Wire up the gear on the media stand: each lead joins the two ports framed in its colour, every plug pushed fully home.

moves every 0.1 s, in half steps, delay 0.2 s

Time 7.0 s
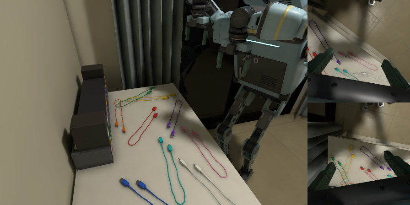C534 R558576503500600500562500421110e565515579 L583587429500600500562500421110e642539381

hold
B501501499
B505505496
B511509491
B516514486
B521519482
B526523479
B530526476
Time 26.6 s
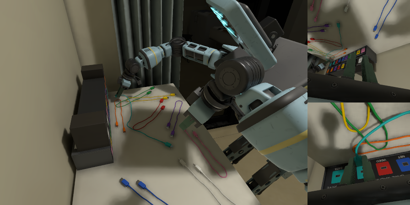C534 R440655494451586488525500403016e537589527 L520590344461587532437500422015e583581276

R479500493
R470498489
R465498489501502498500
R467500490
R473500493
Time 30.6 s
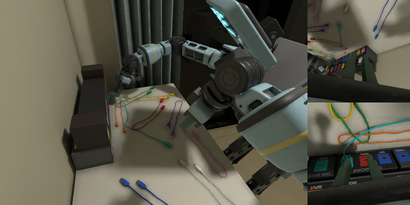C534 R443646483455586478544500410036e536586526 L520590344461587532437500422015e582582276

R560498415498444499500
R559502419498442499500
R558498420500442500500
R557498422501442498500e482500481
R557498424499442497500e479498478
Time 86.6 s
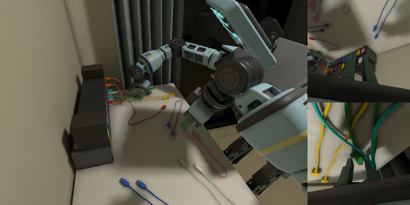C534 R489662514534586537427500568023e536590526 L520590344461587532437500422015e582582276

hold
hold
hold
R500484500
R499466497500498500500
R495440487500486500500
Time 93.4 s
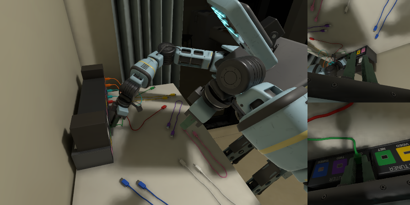C534 R445653421453587488524500403014e515586487 L521589344461587531437500422015e582582276

hold
hold
hold
hold
R516482509500504500507
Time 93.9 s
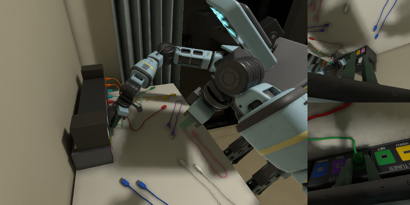C534 R445653421451587488524500403027e515586488 L520590344461587532437500422015e582582276

R533464521500512500500
R545454548499530502500e520460544
R550460571500544500500
R546472585500554500500
R538486588500558500500
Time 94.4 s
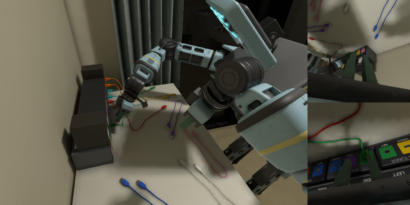C534 R452646428449586495509500400034e518581494 L520590344461587532437500422015e582582276

R529496589500560500500e515492530
R528500586501560498500e513494525
R527498584500560500500e511496520
R527500579500560500500e511498520
R526500576500562500500e510498517
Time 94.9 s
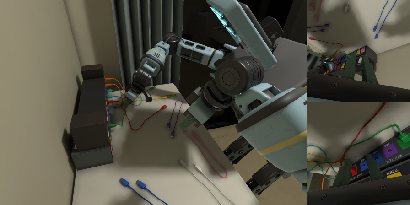C534 R462643454455586524452499412034e523577506 L520590344461587532437500422015e582582276

R528500573500562500500e509498515
R528500571501560498500
R526498570501560498500
R526500570500560500500
R529500569500560500500
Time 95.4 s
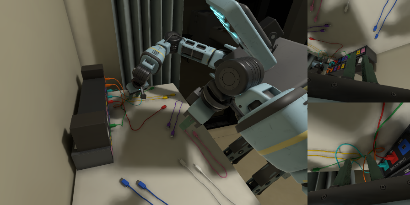C534 R469643471473586542415500447034e526577510 L520590344461587532437500422015e582582276

R530500567500560500500e513504521
R527498568500562500500e513504521
R529498569500560500500e516506524
R531500570500560500500e519508528
R531500570500560500500e520508528
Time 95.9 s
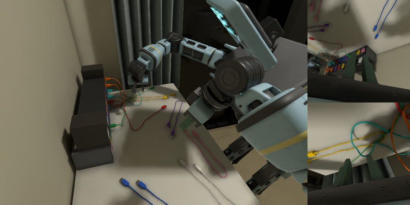C534 R476643490500587550400500501034e529579516 L520590344461587532437500422015e582582276

R530500572500560500500
R533500575501558498500
R533500580501556498500
R535504587502556501500
R535510587502552501500
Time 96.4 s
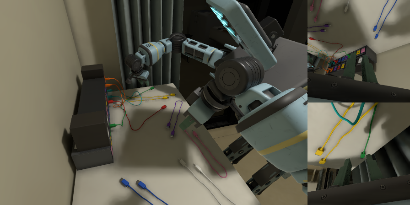C534 R485643510527587542416500554034e535582524 L520590344461587532437500422015e582582276

R527518568500536500500
R516522544500518500500
R507516520500508500500
hold
hold
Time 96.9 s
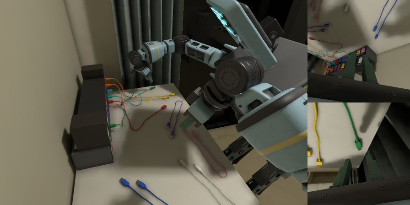C534 R492647527540587531438500579034e543587532 L520590344461587532437500422015e582582276

hold
R507508505502498501494
R515520511502496501500
R516534513e513506510
R511544509e505506504
R505546504
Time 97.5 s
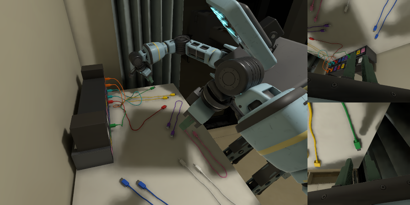C534 R493649528539586532438499578028e544588533 L520590344461587532437500422015e582582276

R504546502
R502540501
R500532500
R500520500
R500512500
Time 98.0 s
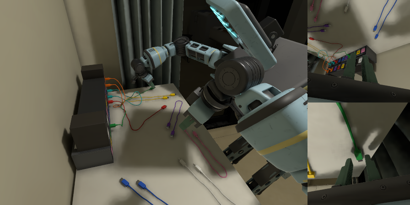C534 R495660530539586532438499578028e544590534 L520590344461587532437500422015e582582276

hold
hold
R500504500
R500506500
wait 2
R500506500500498500479
hold
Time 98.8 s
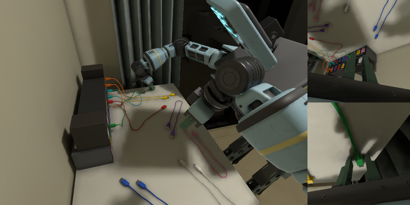C534 R495663530539586532438499578028e543591533 L520590344461587532437500422015e582582276

hold
hold
hold
hold
R498490504
R497470503
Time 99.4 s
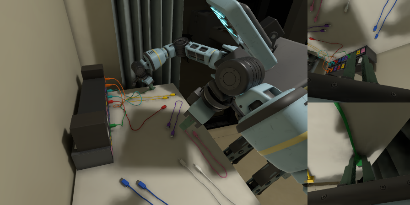C534 R495663529539586532437500578015e543591533 L520590344461587532437500422015e582582276

R494436489499490502500
R493414471500478500500e504470500
R486426446500464500500
R480454426501456498500
R477480416501452498500
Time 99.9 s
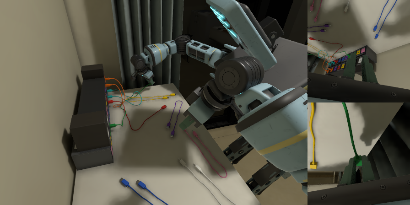C534 R494649526534587536429499570015e545588534 L520590344461587532437500422015e582582276

R475494415500448500500
R478502419500446500500e471484470
R477504421498446499500e470486468
R478504425498446499500e474484469
R477504427500446500500e476486470
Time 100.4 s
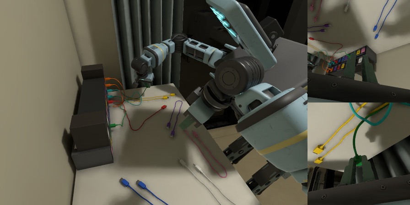C534 R488646504514586549404499529015e538583527 L520589344461587532437500422015e582582276

R477502427500446500500
R480504426500446500500
R479504428500446500500
R479502428498444499500
R480502426498444499500
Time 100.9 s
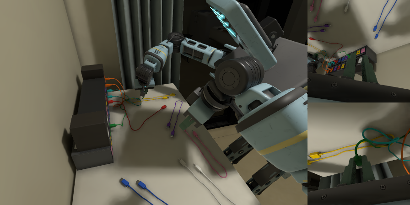C534 R482647482487586549403500474015e530580517 L520590344461587532437500422015e582582276

R480502426500444500500e485488474
R480504426500444500500
R480502426500446500500
R481502422500446500500
R482504420498446499500
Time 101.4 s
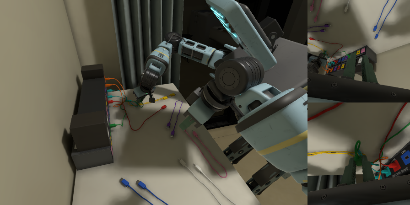C534 R477647464466586537426500433015e526578511 L520590344461587532437500422015e582582276

R483504419498444499500e487498475
R481502418500446500500e487492470
R480502415500446500500e486494468
R481504411500446500500e484504467
R480504409497448501500e483504462
